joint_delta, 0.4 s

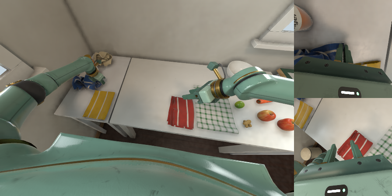R joints 90 64 -100 135 81 -57 48, 401 -151 214, 30 47 -83, 72 -68 -12, 44. L joints 56 45 -64 59 89 -73 7, 558 412 15, 17 -3 -99, -41 -91 -4, 5. Torso joints 339. Base. Head 8 60. Camera 132 9 603, 50 7 -87, 14 -99 0

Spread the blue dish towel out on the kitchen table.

L503497503486504499487495 B500500500
